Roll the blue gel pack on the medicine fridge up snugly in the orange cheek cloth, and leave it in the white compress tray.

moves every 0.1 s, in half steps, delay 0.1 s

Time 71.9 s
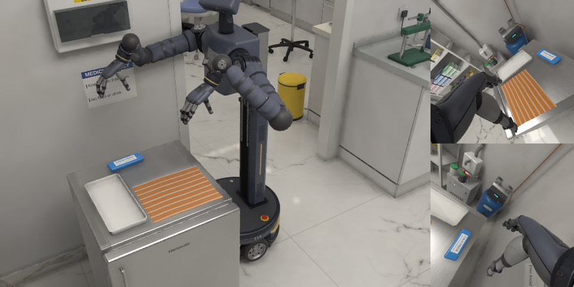C534 R385711669500600500412500453096t515488623i521606624m504606625r487607622l472604602e403706749 L476712616500600500588500547096t515512623i521394624m504394625r487393622l472396602e556716614

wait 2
Li501500500r500511501l500502501
Li502500500m501500500r500542494l502524507
Lm502500500r502564467l506554496
Li502500500r503553448l507562468
Lr502526452l504540454
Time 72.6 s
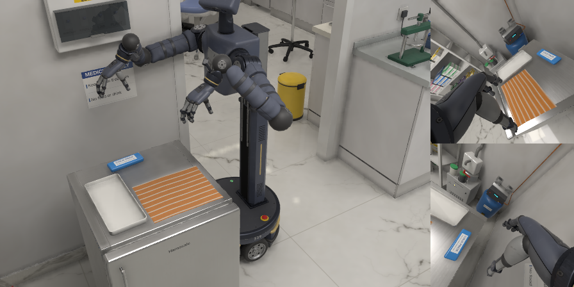C534 R385711669500600500412500453096t515488623i521606624m504606625r487607622l472604602e403706749 L476712616500600500588500547096t515512623i522395624m504394625r487420621l473409608e556716614

Ll502514464
Lr500500492
Lr500499497l501500497
Ll501500498
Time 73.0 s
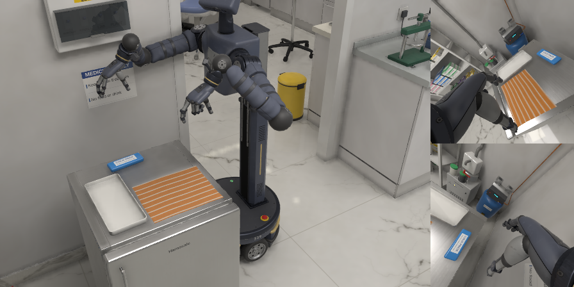C534 R385711669500600500412500453096t515488623i521606624m504606625r487607622l472604602e403706749 L476712616500600500588500547096t515512623i524395624m506394625r490461567l478462564e556716614

Ri501500500r500489501l500498501 Ll501500498
Ri502500500m501500500r500458494l502476507
Rm502500500r502436467l506446496 Ll500500498
Rm502500500r503447447l507438468
Ri501500500r502475452l504460454
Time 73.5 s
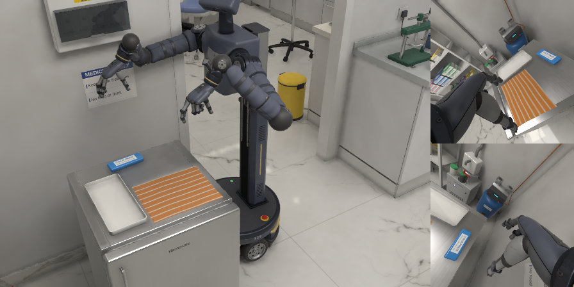C534 R385711669500600500412500453096t515488623i522605624m504606625r487580621l473591608e403706749 L476712616500600500588500547096t515512623i524395624m506394625r490460566l479462562e556716614

Ll500499499
Rl501500485
Rr500500498l501500497
Rr500500499l501500498 B500500502
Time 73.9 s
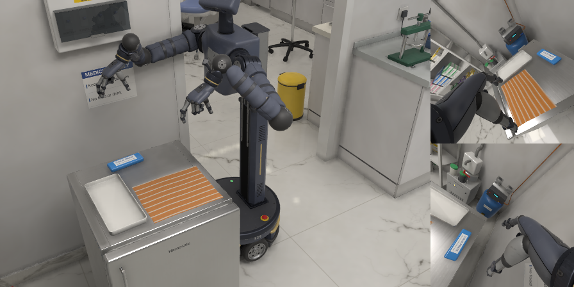C534 R385711669500600500412500453096t515488623i524605624m506606625r490540568l478539564e403706749 L476712616500600500588500547096t515512623i524395624m506394625r490460566l478461560e556716614

B500500507
Rl500500498 B500500514
Rl500500498 B500500521
L503500499 B500500528
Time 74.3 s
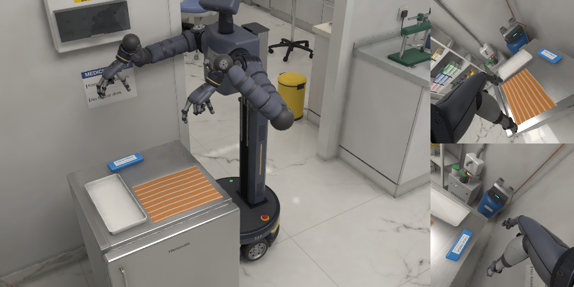C534 R387711667500600500412500452096t515488623i524605624m506606625r490540567l479539562e403706747 L478712616500600500588500548096t515512623i524395624m506394625r490460566l478461560e559716615

B500500534
R503500499 B500500541
B500500546
R503498499 L503500499 B500500552
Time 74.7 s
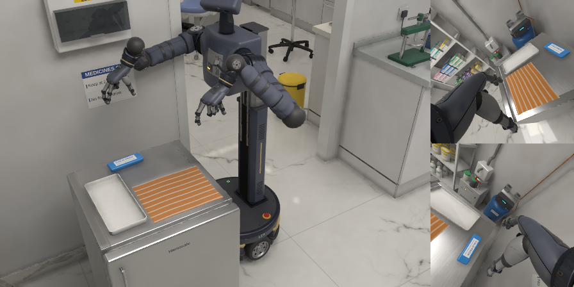C534 R396711654500600500418500443096t515488623i524605624m506606625r490540566l478539560e404706735 L492712613500600500582500557096t515512623i524395624m506394625r490460566l478461560e572716620

B500500557
B500500562
R501500498 B500500567
B500500571
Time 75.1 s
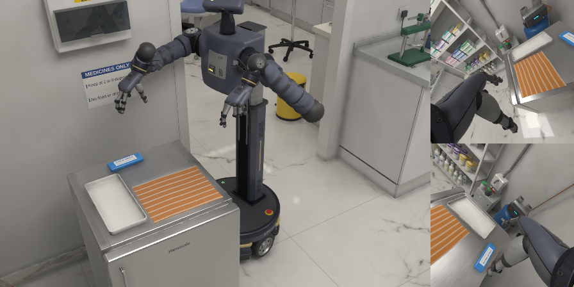C534 R413711634500600500428500430096t515488623i524605624m506606625r490540566l478539560e408706716 L515712610500600500571500570096t515512623i524395624m506394625r490460566l478461560e592717631

B500500574
B500500577
B500500580
L501498503 B500500582
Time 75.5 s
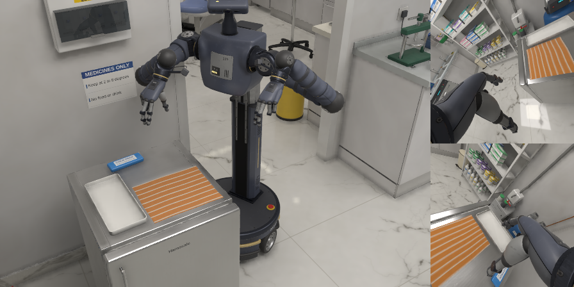C534 R441711614500600500446500416096t515488623i524605624m506606625r490540566l478539560e417706692 L545712613500600500554500584096t515512623i524395624m506394625r490460566l478461560e616717651

B500500584
B500500585
L502500501 B500500585
B500500585
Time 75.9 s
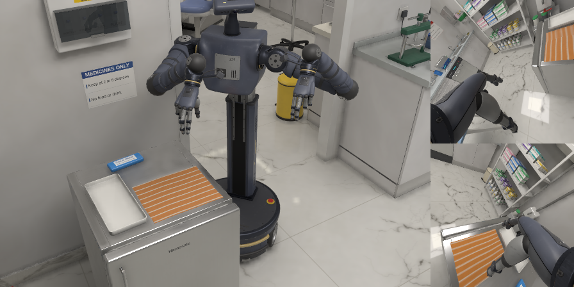C534 R477711599500600500468500405096t515488623i524605624m506606625r490540566l478539560e434705669 L578712625500600500531500595096t515512623i524395624m506394625r490460566l478461560e637717678

B500500584
B500500583
B500500581
B500500578
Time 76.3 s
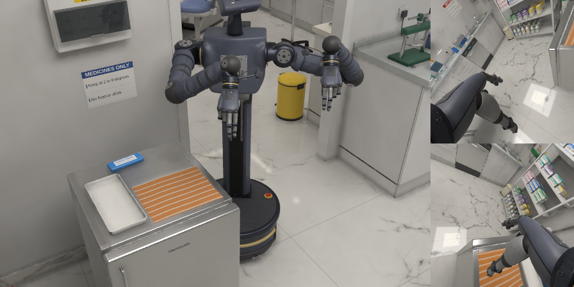C534 R515711594500600500493500400096t515488623i524605624m506606625r490540566l478539560e456705651 L607712644500600500507500600096t515512623i524395624m506394625r490460566l478461560e650717711

B500500575
B500500571
B500500568
B500500563
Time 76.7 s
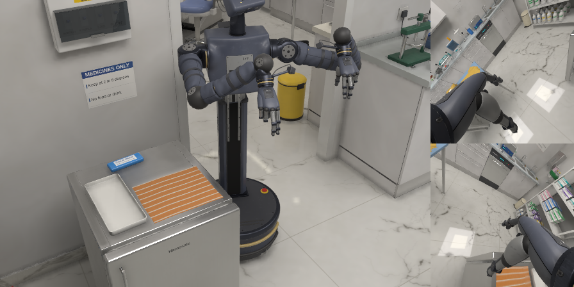C534 R550711598500600500516500401096t515488623i524605624m506606625r490540566l478539560e480705640 L628712667500600500484500599096t515512623i524395624m506394625r490460566l478461560e655717742

L498500499 B500500558
R497500501 B500500553
L497498498 B500500547
B500500541
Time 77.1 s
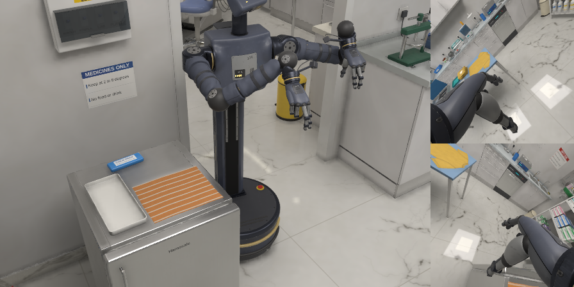C534 R576711606500600500534500406096t515488623i524605624m506606625r490540566l478539560e499706635 L640712688500600500466500594096t515512623i524395624m506394625r490460566l478461560e654717767

B500500535
B500500529
R498500499 B500500522
R497500498 B500500515
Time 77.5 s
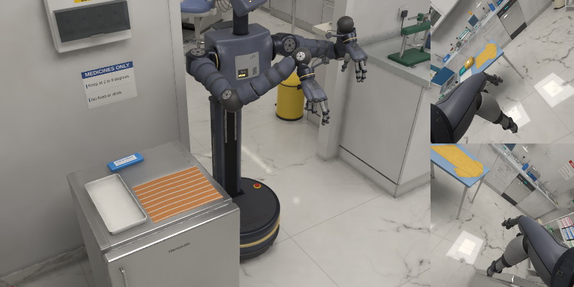C534 R591711613500600500544500410096t515488623i524605624m506606625r490540566l478539560e512706633 L646712702500600500456500590096t515512623i524395624m506394625r490460566l478461560e651717782

L498500496 B500500508
R497500498 B502500503
B510500500
B522500499
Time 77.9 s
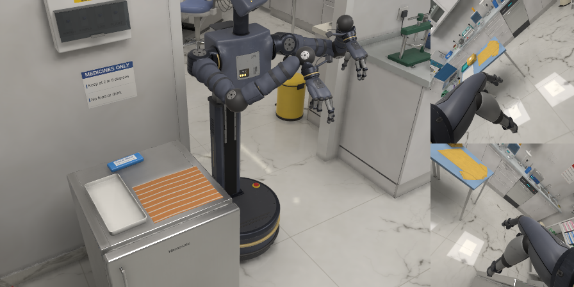C534 R595711615500600500546500411096t515488623i524605624m506606625r490540566l478539560e515706633 L647712706500600500453500588096t515512623i524395624m506394625r490460566l478461560e650716786

B535500499
B545500499
B554500499
B560500499
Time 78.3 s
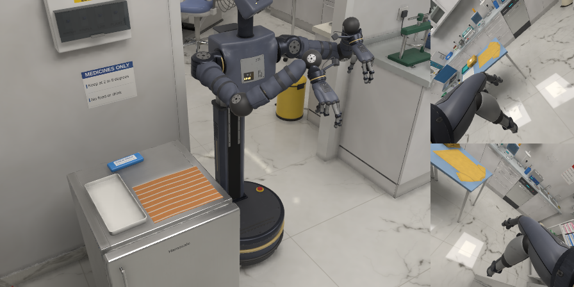C534 R601711603500600500546500411096t515488623i524605624m506606625r490540566l478539560e521706621 L653712694500600500453500589096t515512623i524395624m506394625r490460566l478461560e656716774

B563500499
B564500499
B563500499
B560500500
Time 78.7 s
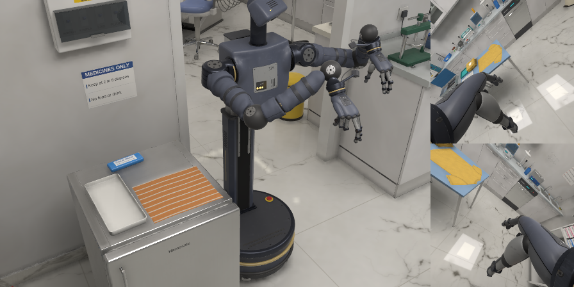C534 R613711579500600500546500411096t515488623i524605624m506606625r490540566l478539560e533706597 L666712669500600500454500589096t515512623i524395624m506394625r490460566l478461560e669716750

B554500500
B545500500
B534500499
B523500500
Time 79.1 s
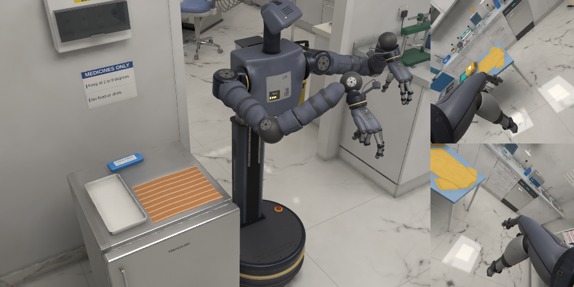C534 R624711557500600500546500411096t515488623i524605624m506606625r490540566l478539560e544706576 L677712647500600500454499589096t515512623i524395624m506394625r490460566l478461560e680716728

B511500500
B502500497
B499500491
B500500484
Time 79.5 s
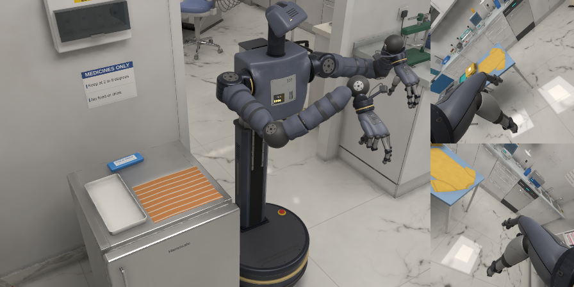C534 R626711552500600500546500411096t515488623i524605624m506606625r490540566l478539560e547706571 L680712642500600500454500589096t515512623i524395624m506394625r490460566l478461560e683716723

B501500476
B502500469
R499502495 B503500462
R496498500 L498498499 B503500456
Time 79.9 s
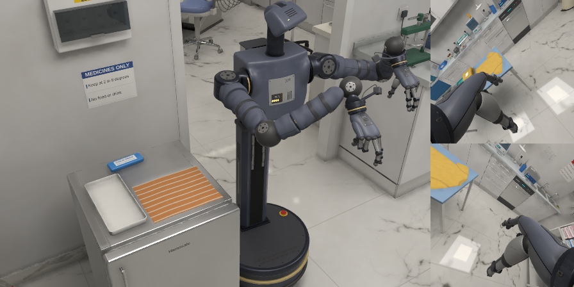C534 R618711547500600500540500408096t515488623i524605624m506606625r490540566l478539560e539706571 L677712633500600500460500592096t515512623i524395624m506394625r490460566l478461560e685716713

B503500450
B503500445
L497500498 B504500439
B504500434
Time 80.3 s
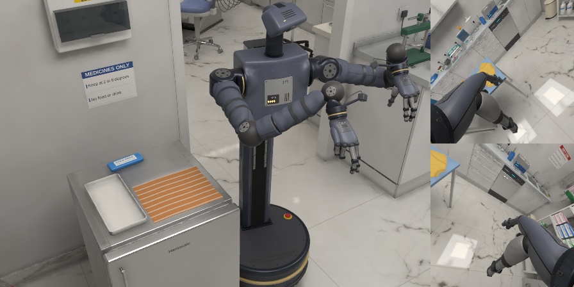C534 R597711538500600500526500403096t515488623i524605624m506606625r490540566l478539560e523706572 L668712614500600500474500597096t515512623i524395624m506394625r490460566l478461560e688716692

R497502498 B504500429
B504500426
B505500423
B505500420
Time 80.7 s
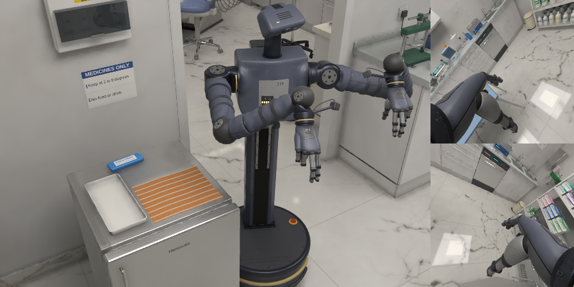C534 R565711529500600500505500400096t515488623i524605624m506606625r490540566l478539560e500706579 L651712589500600500495500600096t515512623i524395624m506394625r490460566l478461560e688715661

B505500417
B505500416
B505500416
B505499415
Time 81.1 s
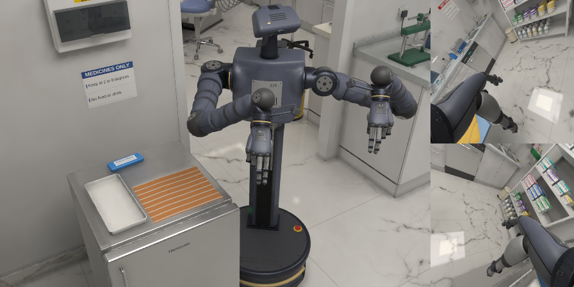C534 R533711527500600500484500401096t515488623i524605624m506606625r490540566l478539560e477706592 L629712567500600500516500599096t515512623i524395624m506394625r490460566l478461560e678715626

R499498502 B505499415
B505499417
B505500420
B505500422
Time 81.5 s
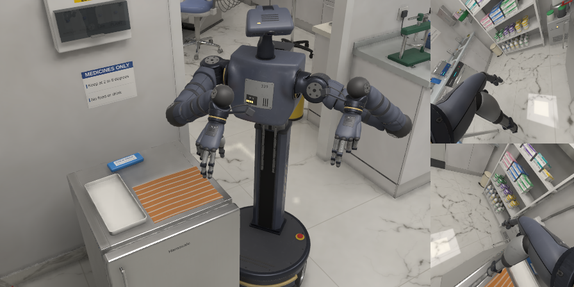C534 R494711535500600500459500409096t515488623i524605624m506606625r490540566l478539560e457706611 L598712549500600500541500591096t515512623i524395624m506394625r490460566l478461560e660715593

B505500424
B504500428
B504500432
B504500437
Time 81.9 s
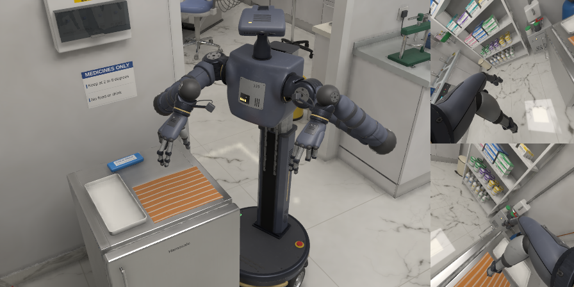C534 R461711550500600500439500421096t515488623i524605624m506606625r490540566l478539560e443706632 L566712540500600500561500579096t515512623i524395624m506394625r490460566l478461560e637715569

B504500443
R503500499 B503500449
B503500455
B502500461
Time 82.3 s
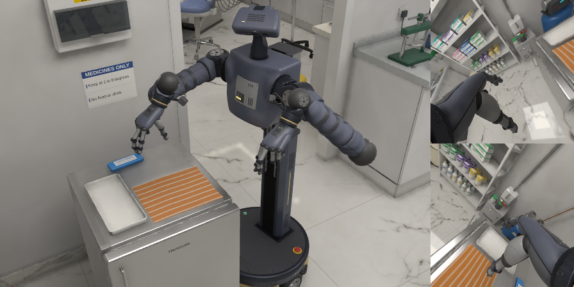C534 R437711569500600500424500435096t515488623i524605624m506606625r490540566l478539560e436706650 L537712538500600500576500566096t515512623i524395624m506394625r490460566l478461560e616715554

L503500499 B502500467
B502500474
B501500482
R501500498 B500500489
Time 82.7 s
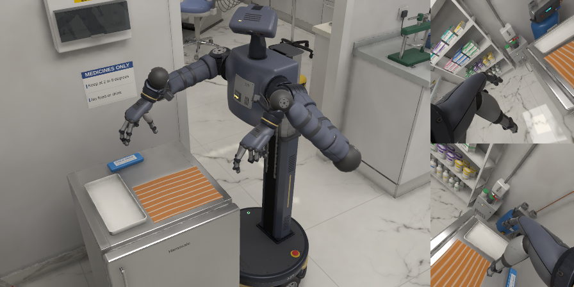C534 R426711580500600500418500443096t515488623i524605624m506606625r490540566l478539560e434706661 L522712539500600500582500557096t515512623i524395624m506394625r490460566l478461560e603716547

R504498498 L504498500
hold
hold
hold
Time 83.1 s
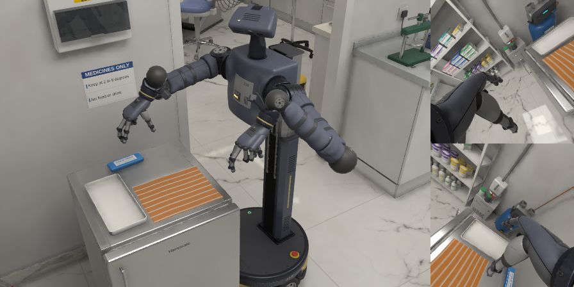C534 R424711582500600500417500444096t515488623i524605624m506606625r490540566l478539560e434706663 L520712540500600500583500556096t515512623i524395624m506394625r490460566l478461560e600716546

hold
hold
hold
R491516518500512500500t500505501i500492501m500495500e487498518 L478518505500512500500t500495501i500508501m500505500
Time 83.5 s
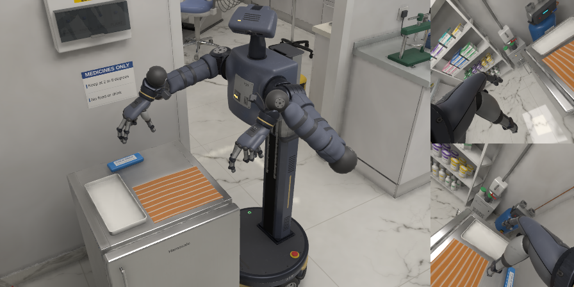C534 R424711582500600500417500444096t515488623i524605624m506606625r490540566l478539560e434706663 L520712540500600500583500556096t515512623i524395624m506394625r490460566l478461560e600716546

R480536537500526500500t500511501m500489500e474498540 L452536511500526500500t500488501i500515501m500512500
R468554553500536500500t500508501i500493501e466494552 L430550516500536500500i500514501m500512500
R464562564500542500500t500506500i500496500m500495500e465492563 L418558520499542502500t500487500i500511500m500512500
R464564567500544500500t500503501i500498500e468488560 L413562520501544503500t500487500i500511500m500512500
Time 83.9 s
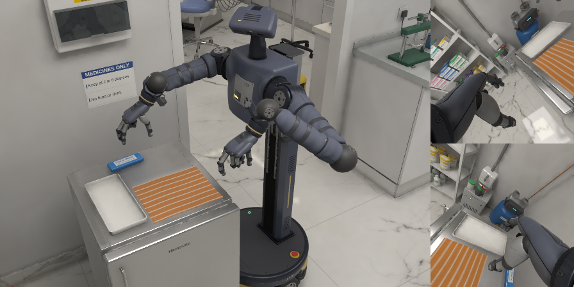C534 R420720591500600500407500462085t515497624i524597626m506596625r490540566l478539560e429705670 L509720542501600500593499538079t515501624i524409626m506405625r490460566l478461560e600714545

R465562565502544501500t500511501i500494500m500496500r500500498l501500498e474484554 L411564519501544503500t500486500i500511500m500512500
R465564563502544501500t500501500i500499500m500499500r500500499l501500499e478482552 L411566519501546503500t500487500i500510500m500512500
R464564564500544500500e481476547 L410564521501546503500t500495500i500505500m500505500
R463564566500544500500t500495499i500502500r500500501e485478540 L412562522501544503500t500497500i500503500m500505500
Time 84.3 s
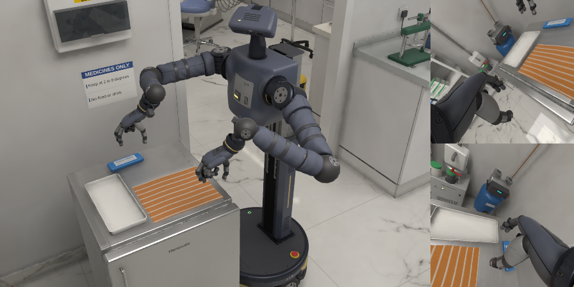C534 R413732603499600500400499491074t515504625i524593626m506594625r490540565l479539559e423702683 L493732546500600501600500509053t515487624i524420626m506418625r490460566l478461560e586723542

R464564567502544501500e488476535 L413562520499544502500t500501500m500501500
R465564565502546501500e491474527 L413564520499544502500t500493499i500505499m500505499r500500499l501500499
R464562564500546500500e493476526 L414564518501544503500t500498500i500501500m500502500r500500501l501500500e417532513
R464562564500544500500e494492525 L414562518501544503500t500493499i500504499m500504499r500500499l500500499
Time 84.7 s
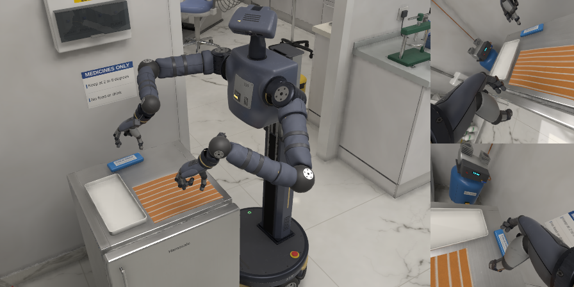C534 R406746618498600501403498524081t515499624i524594626m506595625r490540566l479539559e420697691 L473746550500600501597501476046t515484624i524424625m506422625r490460566l479461560e566735544

R465564565500544500500e496516523 L416562519498544503500t500501500i500498500m501500500r500500501l500500501
R465566565502544501500e497530521 L415564521498544503500l500500501
R464564564502544501500 L413564520499544502500t500503501m500499501l501500500
R464564564500544500500 L414562518499546502500
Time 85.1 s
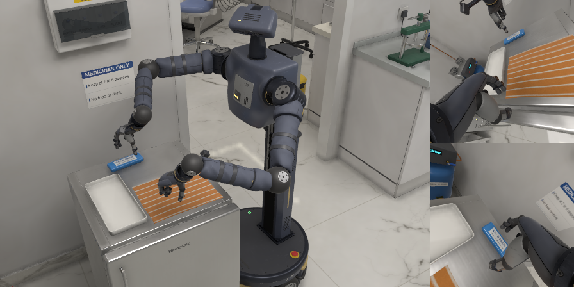C534 R397762634498600502419498558081t515499624i524594626m506595625r490540566l479539559e419699697 L452762555499600502581502442042t515481624i524424625m507424625r490460566l479461560e547739548

R466562564499544502500 L417560518501544503500
R470554557501538503500 L427554517501538503500
R478542545502530501500 L443542513499530502500
R488522523500518500500 L469524505497516501500
